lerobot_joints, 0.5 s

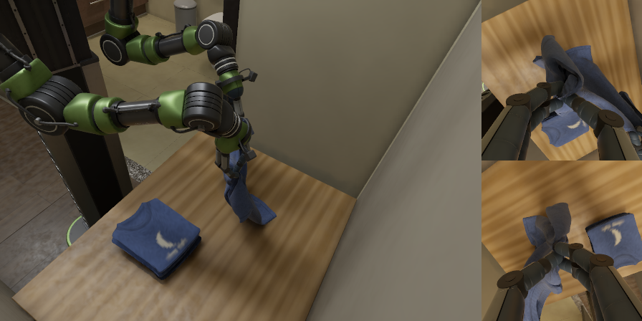R joints -35 27 82 28 -77 133, 547 169 312, 8 3 -100, -13 -99 -4, 0, tips 0 -8 144, 12 0 146, -12 2 146. L joints 22 -20 136 26 -73 143, 409 299 322, 20 4 -98, 95 -27 18, 0, tips 0 8 146, 12 -4 147, -12 -4 147. Torso joints 832. Base. Camera 895 -209 903, -45 52 -73, 68 72 9
{"right_j1.pos": -35.5, "right_j2.pos": 26.6, "right_j3.pos": 82.5, "right_j4.pos": 27.9, "right_j5.pos": -76.6, "right_j6.pos": 132.6, "right_grip.pos": 0, "right_thumb_x.pos": 0.0, "right_thumb_y.pos": -7.6, "right_thumb_z.pos": 143.9, "right_index_x.pos": 11.5, "right_index_y.pos": 0.0, "right_index_z.pos": 146.2, "right_middle_x.pos": -11.5, "right_middle_y.pos": 1.5, "right_middle_z.pos": 146.0, "left_j1.pos": 22.1, "left_j2.pos": -19.8, "left_j3.pos": 136.4, "left_j4.pos": 26.1, "left_j5.pos": -72.5, "left_j6.pos": 142.7, "left_grip.pos": 0, "left_thumb_x.pos": 0.0, "left_thumb_y.pos": 7.9, "left_thumb_z.pos": 145.7, "left_index_x.pos": 11.5, "left_index_y.pos": -4.2, "left_index_z.pos": 147.1, "left_middle_x.pos": -11.5, "left_middle_y.pos": -4.4, "left_middle_z.pos": 146.6, "t1.pos": 832.4, "forward.pos": 0.0, "left.pos": 0.0, "turn_left.pos": 0.0}

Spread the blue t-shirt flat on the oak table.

{"right_j1.pos": -37.0, "right_j2.pos": 27.3, "right_j3.pos": 93.7, "right_j4.pos": 22.2, "right_j5.pos": -82.1, "right_j6.pos": 143.5, "right_grip.pos": 0, "right_thumb_x.pos": 0.0, "right_thumb_y.pos": 23.6, "right_thumb_z.pos": 123.1, "right_index_x.pos": 11.5, "right_index_y.pos": -26.0, "right_index_z.pos": 129.8, "right_middle_x.pos": -11.5, "right_middle_y.pos": -24.3, "right_middle_z.pos": 129.9, "left_j1.pos": 27.4, "left_j2.pos": -8.8, "left_j3.pos": 140.4, "left_j4.pos": 29.4, "left_j5.pos": -88.7, "left_j6.pos": 142.9, "left_grip.pos": 0, "left_thumb_x.pos": 0.0, "left_thumb_y.pos": -27.2, "left_thumb_z.pos": 121.2, "left_index_x.pos": 11.5, "left_index_y.pos": 24.1, "left_index_z.pos": 129.5, "left_middle_x.pos": -11.5, "left_middle_y.pos": 22.1, "left_middle_z.pos": 130.1, "t1.pos": 832.4, "forward.pos": 0.0, "left.pos": 0.0, "turn_left.pos": 0.0}
